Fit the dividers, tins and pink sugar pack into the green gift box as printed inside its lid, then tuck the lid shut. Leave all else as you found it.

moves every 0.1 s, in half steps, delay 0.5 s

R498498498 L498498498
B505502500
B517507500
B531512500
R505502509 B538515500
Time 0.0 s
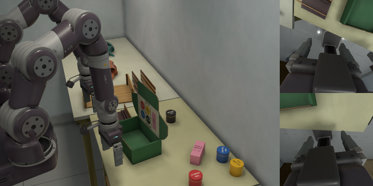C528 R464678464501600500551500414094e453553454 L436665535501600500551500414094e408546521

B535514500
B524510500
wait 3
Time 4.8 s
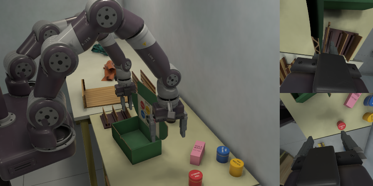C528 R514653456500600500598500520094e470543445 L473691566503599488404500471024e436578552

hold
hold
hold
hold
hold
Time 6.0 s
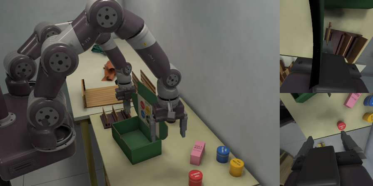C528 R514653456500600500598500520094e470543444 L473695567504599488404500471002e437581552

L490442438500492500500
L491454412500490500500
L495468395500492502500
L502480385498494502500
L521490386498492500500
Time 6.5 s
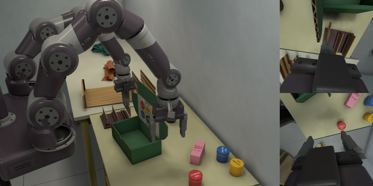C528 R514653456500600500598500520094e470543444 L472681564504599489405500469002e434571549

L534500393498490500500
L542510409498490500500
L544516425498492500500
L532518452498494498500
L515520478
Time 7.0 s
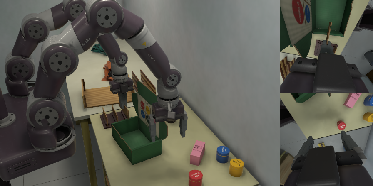C528 R514653455500600500598500520094e470543445 L471672541504599490407500463002e432557534

L503516492
L500508498
hold
L498500500
hold
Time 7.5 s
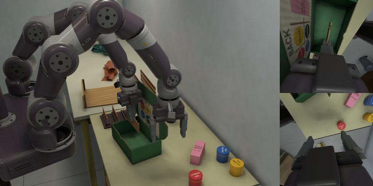C528 R514653455500600500598500520094e470543445 L481675519505599489410500455002e438561521

hold
L498504502
L498512500
L496524499500500498500
L496536499500502498500
L498548500
L498552500500500498500
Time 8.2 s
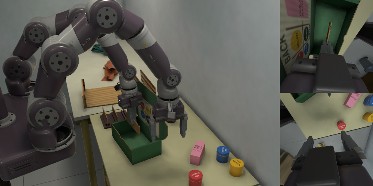C528 R514653455500600500598500520094e470543445 L482677518506599489411500455002e439563520

L498550502
L498542502
L496528499
L496514499
L498506500
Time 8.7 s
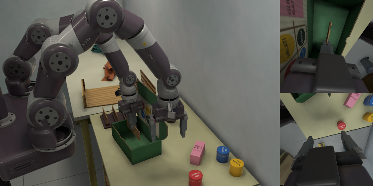C528 R514653455500600500598500520094e470543445 L482686518506599489410500456002e443569521

L498500500500500500518
L498498502
hold
hold
hold
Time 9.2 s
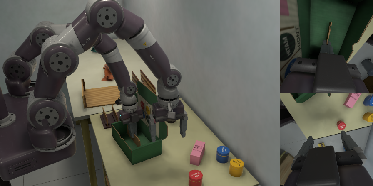C528 R514653455500600500598500520094e470543445 L482696518507599489410501456002e446577521

hold
L498484500
L498466500
L498442502
L493424505
L479428522502502500500
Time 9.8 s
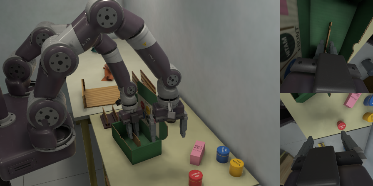C528 R514653455500600500598500520094e470543445 L482696518506599489410501456020e446578521

L462450542502504502504
L443480567503506504500
L426502587505508505500
L419510597507510505500
L415512598507510505500
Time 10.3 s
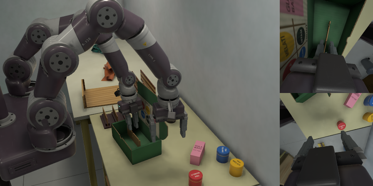C528 R514653455500600500598500520094e470543445 L481682519507599490410502456020e442568521

Re498500500 L415514598507510505500e475500567
L417516598508508503500
L424514589508508503500
L434512576507508505500
L453508551
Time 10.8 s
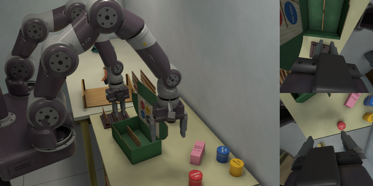C528 R514653456500600500598500520094e470543445 L464680540504600494407501462024e433561532

L475504525504502502500
hold
L496500501
hold
hold
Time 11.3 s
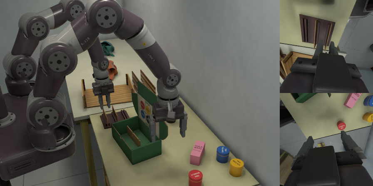C528 R514653456500600500598500520094e470543444 L446683564501600499405500469024e425561549

hold
L498508500
L500520500
L500534502
L499544504
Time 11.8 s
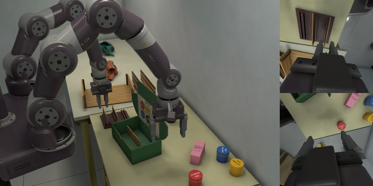C528 R514653455500600500598500520094e470543444 L444684566500600500405500470024e424562551

L499538504500500498500
L500526502
L498512500
hold
hold
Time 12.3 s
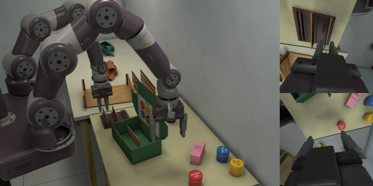C528 R514653455500600500598500520094e470543444 L444690566500600500405500470024e426566552

L498498500500500500476
hold
hold
hold
hold
hold
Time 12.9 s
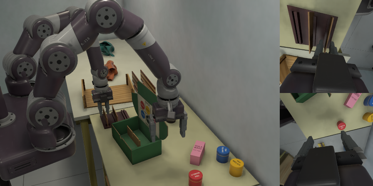C528 R514653456500600500598500520094e470543444 L444695567500600500405500470024e427571554

L498488498
L498474498
L498454498
L501438496500496500500
L508436481500482500500
L519440464500466500500
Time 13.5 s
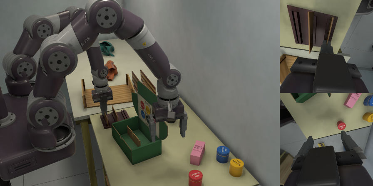C528 R514653456500600500598500520094e470543444 L444695567500600500405500470001e427571554

L531450443500444502500
L542460425498426502500
L547470417498418500500
L549478415500416500500
L553490416500418500500
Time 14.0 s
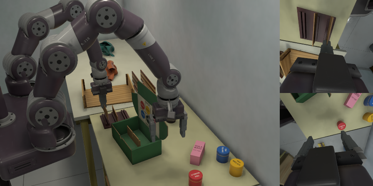C528 R514653456500600500598500520094e470543444 L445682565501600500407501464001e424561549

L557498418498416498500
L559502419498416498500
L556504420498418498500
L552506424498422498500
L547510433498430500500
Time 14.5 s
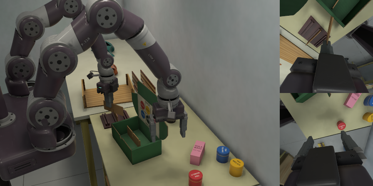C528 R514653455500600500598500520094e470543445 L456672546500600501448501415001e427553534

L532516454498452500500
L515520476498474498500
L505516491
L500510498
L498504500500500500500
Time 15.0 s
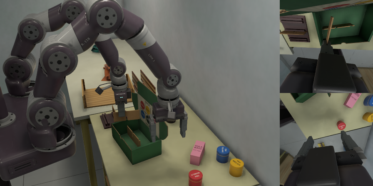C528 R514653455500600500598500520094e470543445 L471673524500600501522501402001e434556520

hold
hold
L496504499
L496512501
L498522502500500498500
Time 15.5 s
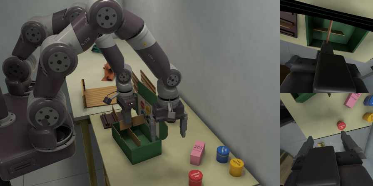C528 R514653455500600500598500520094e470543445 L476677517500600500545500410001e438561516

L498530500
L498532500
L498532500
L496534499
L498534500
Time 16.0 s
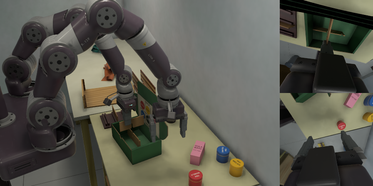C528 R514653455500600500598500520094e470543444 L476679517500600500545500411001e439562516

L498534502
L496534501
L496530501
L496526501
L496516499
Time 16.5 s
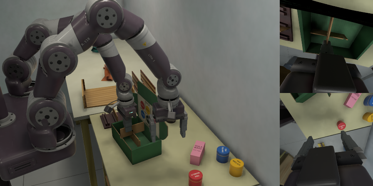C528 R514653455500600500598500520094e470543444 L476688517501600500545500411001e443569516

L496508499
hold
hold
L496508499498500500519
hold
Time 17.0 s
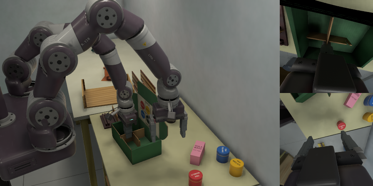C528 R514653455500600500598500520094e470543445 L476696517501600500545500411001e446576516

hold
L500498500500500498500
L498494500
L496484501
L498468502
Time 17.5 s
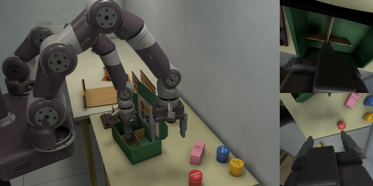C528 R514653455500600500598500520094e470543445 L476696517501600500545500410010e446576516

L498442502
L497422506500496500500
L492426519500482500500
L483448538500464502503
L476474561500442502500
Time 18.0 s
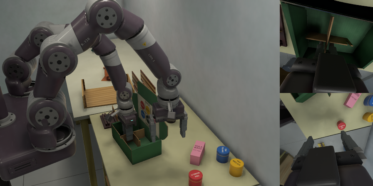C528 R514653455500600500598500520094e470543444 L476696517502600500544499410020e445576516

L470492579500426502500
L465506584500418502500
L461512588500416502500
L459516587500416502500
L459520587502418502500
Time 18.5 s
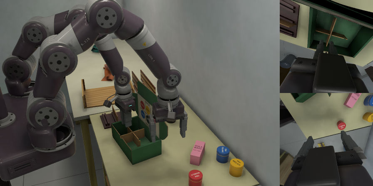C528 R514653455500600500598500520094e470543444 L474680521502600500556499417023e439562519

L461520584502422500500
L467518570502434500500
L476512547502454500500
L487506525502476500500
hold
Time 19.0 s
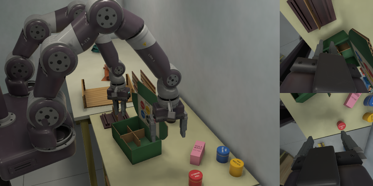C528 R514653455500600500598500520094e470543444 L466681544500600499598499478023e435562534

hold
L498498500500500500500
hold
hold
hold
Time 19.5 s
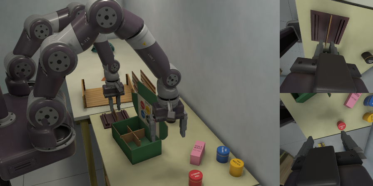C528 R514653456500600500598500520094e470543444 L459685560500600499596500529023e432566545

L498508500
L498518500
L498530500
L500538500502500500500
L500532500
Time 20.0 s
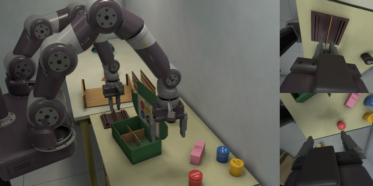C528 R514653456500600500598500520094e470543444 L459685561500600499596500529023e431566545

L498520500
L498510500
hold
hold
L498498500500500500476
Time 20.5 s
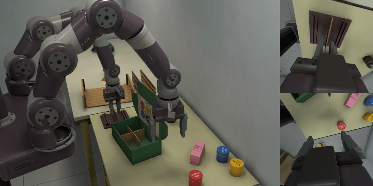C528 R514653456500600500598500520094e470543444 L459692561500600500596500529023e434571547

hold
hold
hold
hold
hold
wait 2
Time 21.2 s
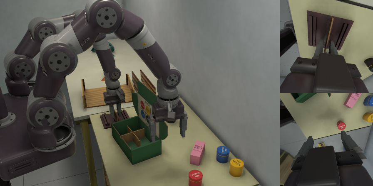C528 R514653455500600500598500520094e470543444 L459695561500600500596500529023e435574547

L498488498
L498474498
L498452498
L501436494500504500500
L507434473500518500500
L517438446500538502500
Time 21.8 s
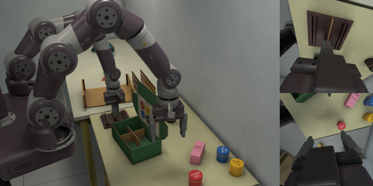C528 R514653456500600500598500520094e470543444 L459695561500600500596500529001e435574547

L527448417498558502500
L533456395498574500500
L537460386498580500500
L539464382498582502500
L545478385498582502500
